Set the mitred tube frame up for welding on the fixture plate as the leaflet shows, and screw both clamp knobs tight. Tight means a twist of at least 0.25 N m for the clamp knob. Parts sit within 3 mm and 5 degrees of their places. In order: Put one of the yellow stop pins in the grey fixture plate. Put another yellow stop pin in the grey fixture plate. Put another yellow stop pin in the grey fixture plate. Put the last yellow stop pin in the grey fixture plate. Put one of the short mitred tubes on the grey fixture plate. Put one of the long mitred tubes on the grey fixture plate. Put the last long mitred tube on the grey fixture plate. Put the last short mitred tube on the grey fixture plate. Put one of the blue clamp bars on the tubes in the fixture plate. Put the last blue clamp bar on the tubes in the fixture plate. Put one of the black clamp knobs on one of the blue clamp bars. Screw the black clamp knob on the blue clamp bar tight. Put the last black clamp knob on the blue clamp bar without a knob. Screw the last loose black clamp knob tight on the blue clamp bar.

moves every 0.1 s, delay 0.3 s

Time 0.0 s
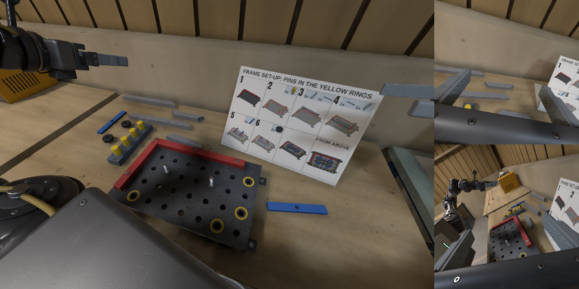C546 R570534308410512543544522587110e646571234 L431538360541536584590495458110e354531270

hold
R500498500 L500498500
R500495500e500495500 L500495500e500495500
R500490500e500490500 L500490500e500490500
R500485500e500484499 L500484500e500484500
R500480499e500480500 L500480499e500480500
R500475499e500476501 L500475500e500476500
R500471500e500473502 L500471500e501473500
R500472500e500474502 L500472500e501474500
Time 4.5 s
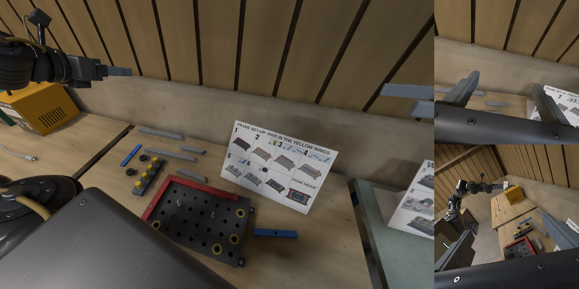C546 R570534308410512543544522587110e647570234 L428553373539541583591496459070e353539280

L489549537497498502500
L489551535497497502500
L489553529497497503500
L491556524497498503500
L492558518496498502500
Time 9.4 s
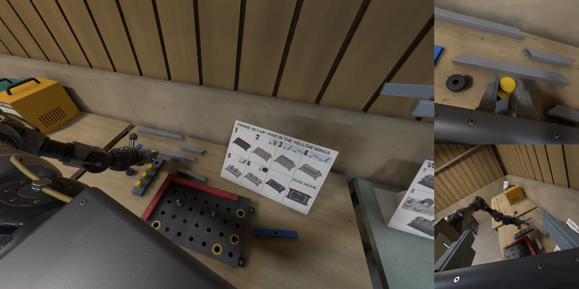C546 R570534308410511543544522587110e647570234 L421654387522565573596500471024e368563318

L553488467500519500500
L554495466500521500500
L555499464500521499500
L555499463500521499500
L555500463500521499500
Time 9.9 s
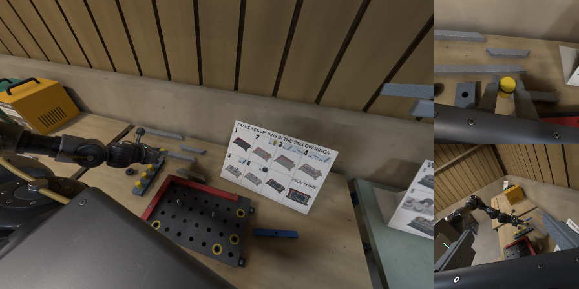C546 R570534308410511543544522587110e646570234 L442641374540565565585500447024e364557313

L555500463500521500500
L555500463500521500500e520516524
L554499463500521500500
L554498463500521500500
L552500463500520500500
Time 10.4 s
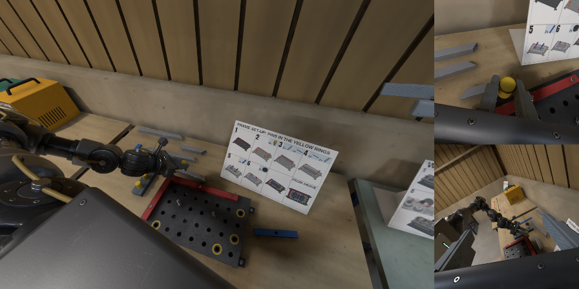C546 R570534308410512543544522587110e647570234 L469641356560565547561500421024e369564321

L553499462500521500500
L553499463500521500500e541517531
L552499463499521500500e546514532
L552501462499521500500e551514531
L549505464500520500500e554516526
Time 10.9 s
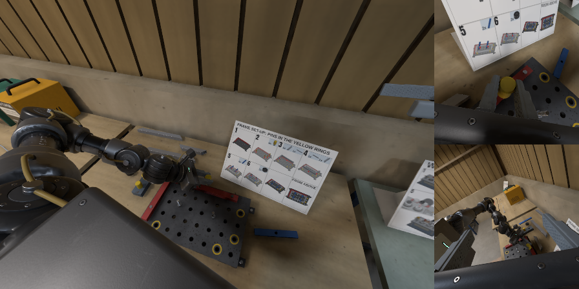C546 R570534308410512543544522587110e647571234 L495642337573565523529501404024e383573334

L546511466500518500500e553518521
L537524472500515500500e545524512
L527534479500511500500e534527504
L513533489500506499500e518522498
L505524495e507516496
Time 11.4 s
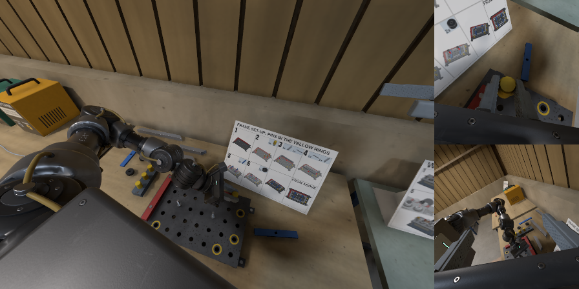C546 R570534308410512543544522587110e646570234 L522647319576565495493500400024e413584349

L499513499e500509496
L499505500500500500500e499504498
hold
hold
hold
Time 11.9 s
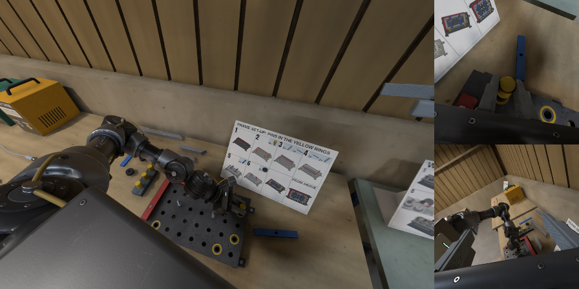C546 R570534308410512543544522587110e647570234 L526657315576564491488500401024e418591348

L499501500
L499502500
L500504501
L500504501
L500506500
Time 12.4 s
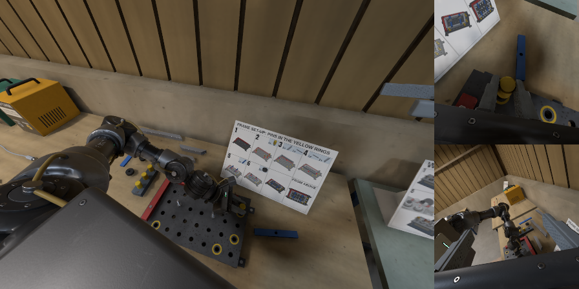C546 R570534308410512543544522587110e646570234 L525657316576565491488500401024e418591348

L500508500
L500510499
L499510499
L500511500
L500510500
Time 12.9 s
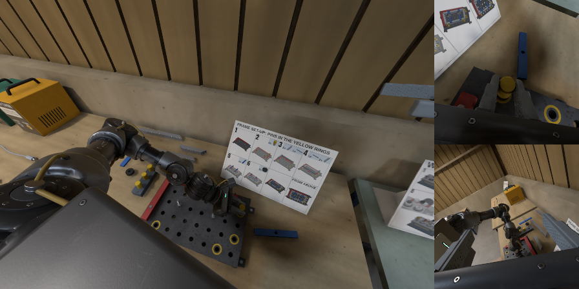C546 R570534308410512543544522587110e646570234 L526661316576564491488500401024e418593347

L500507500
hold
hold
L500500500500500500514
L500500500500500500510
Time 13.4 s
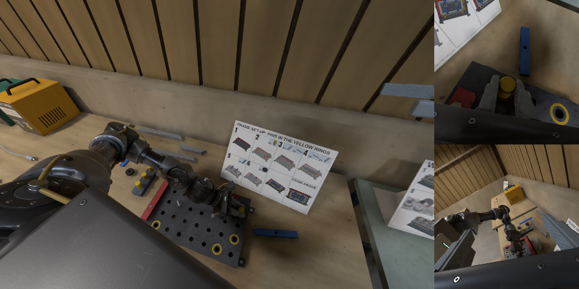C546 R570534308410512543544522587110e646570234 L526665316576565491488500401024e418596346

hold
hold
hold
hold
hold
hold
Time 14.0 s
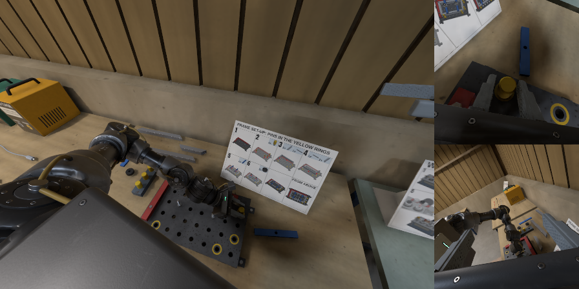C546 R570534308410512543544522587110e646570234 L526665316576565491488500401034e419596346

L500484500
L498469501500499500500
L487459506500495500500
L473463512500490500503
L458476519500485500500e453478488
L449491523500481500500e445485478
L443501525500479499500e443489470
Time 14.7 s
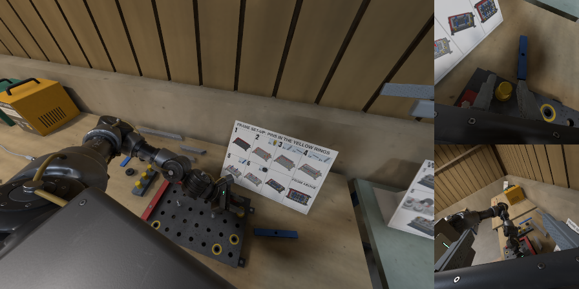C546 R570534308410511543544522587110e646570234 L522654317576565494492500400034e415590347

L442503526500479499500
L443503526500479499500
L443502526501479499500
L443502525501479499500
L442502526501479499500
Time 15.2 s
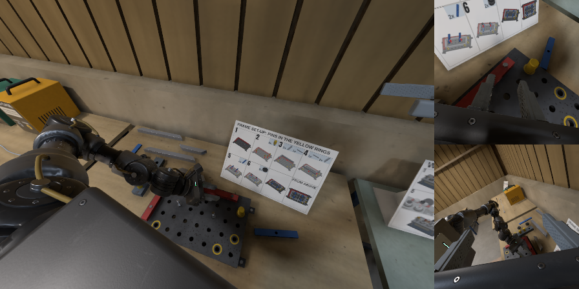C546 R570534308410512543544522587110e647570234 L494650330574564521528500404037e385580333

L441503526500478500500
L441502526500478500500
L441502525501479500500
L441502525501479499500
L442503524501479499500
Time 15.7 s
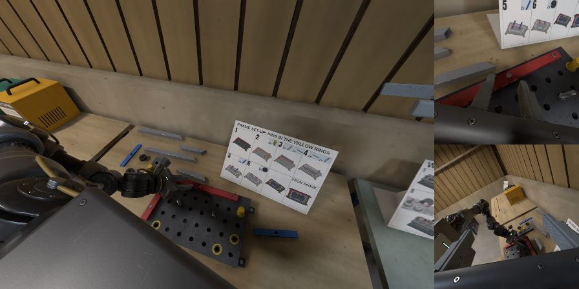C546 R570534308410512543544522587110e647570234 L468651342563563544558500418037e372573322

L441503525501478500500
L441502524501479500500
L440503524501479500500
L441507523501479500500
L446513522501480500500
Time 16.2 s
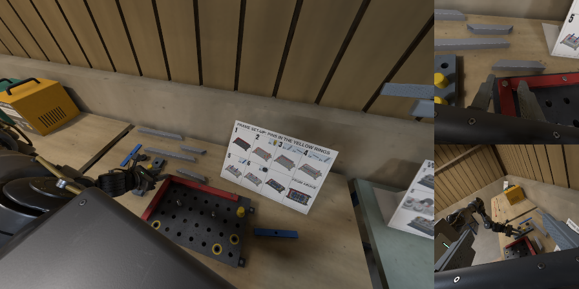C546 R570534308410512543544522587110e647570234 L438652354544562565583500444037e365563315

L460518516500486500500
L477521509500491500500
L491515503
hold
hold
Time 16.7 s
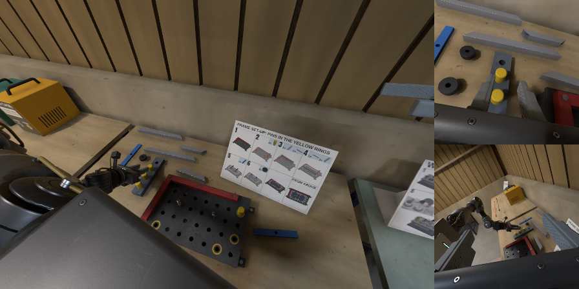C546 R570534308410512543544522587110e647570234 L412658364522561576596499472037e364562313

hold
L501500500
hold
L501501501
hold
hold
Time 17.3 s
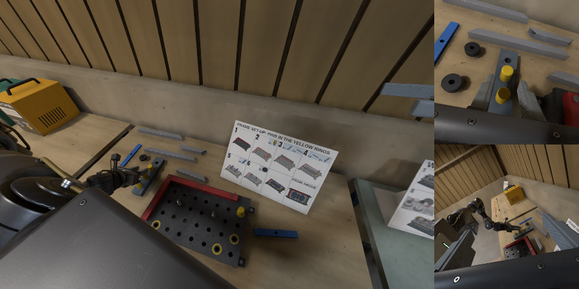C546 R570534308410512543544522587110e646570234 L412660364521561576596500473037e365564314

hold
L501508499
L501516499
L501521499
L500520499e508516508
L500518499
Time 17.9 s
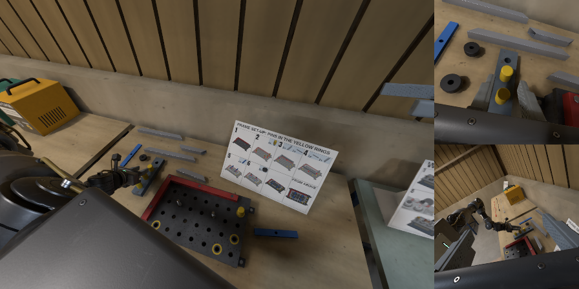C546 R570534308410511543544522587110e646570234 L412661364521561576596500473037e365565314

L501515500
L500510499
hold
hold
hold
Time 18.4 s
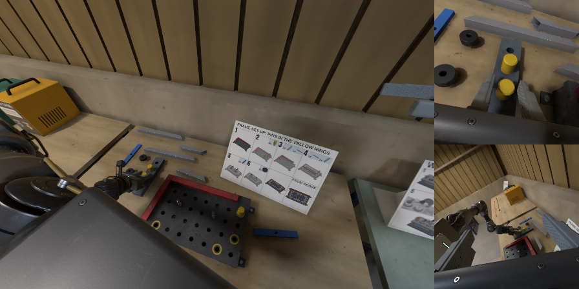C546 R570534308410512543544522587110e646570234 L412671364521561576596499473037e369574317

hold
hold
hold
L499499500
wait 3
L500500500500500500463
hold
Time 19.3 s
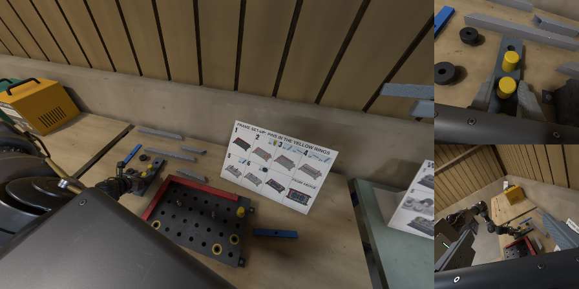C546 R570534308410512543544522587110e646570234 L412671364521561576596500473037e369574317

hold
hold
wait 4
L500486499
L501470499
L503456500500501500500
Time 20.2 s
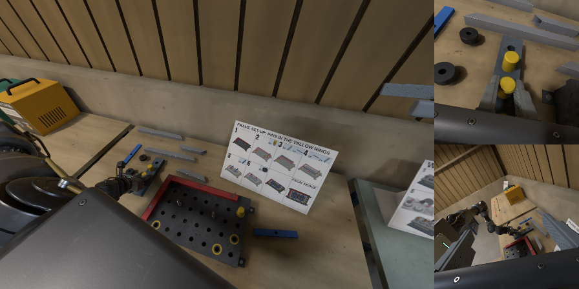C546 R570534308410512543544522587110e646570234 L412671364521561576596500473024e369574317

L508451500500503500500
L518451501500507500500
L529455502501511500500
L542465502501515500500
L550476502500518500500
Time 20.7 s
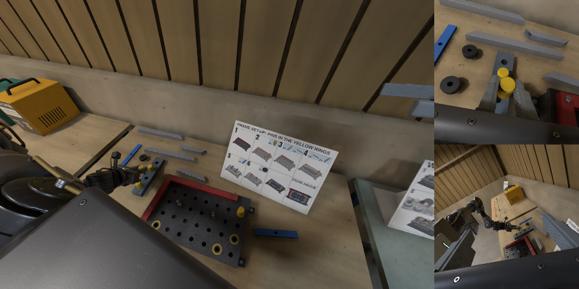C546 R570534308410511543544522587110e646570234 L415652364524562575595500470024e363557311

L555486501500520499500
L556494500500521499500
L556498497500521500500
L555500494500521500500
L553499489500521500500
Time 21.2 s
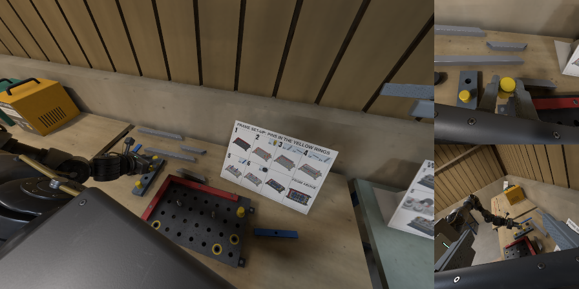C546 R570534308410512543544522587110e646570234 L439641364545561565582500443024e363554311

L552499485500521500500
L550499480500521500500
L549500476499521500500
L547499471499521500500
L546499466500521499500e518515520
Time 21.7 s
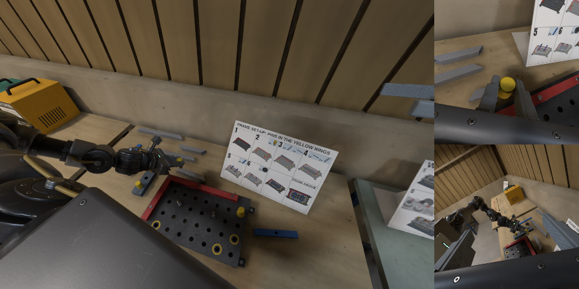C546 R570534308410512543544522587110e646570234 L464641360563561547559501419024e367561317

L543499459500521499500e520516519
L542499454500520500500
L538500448500520500500
L535499447500519500500
L533499445500518500500
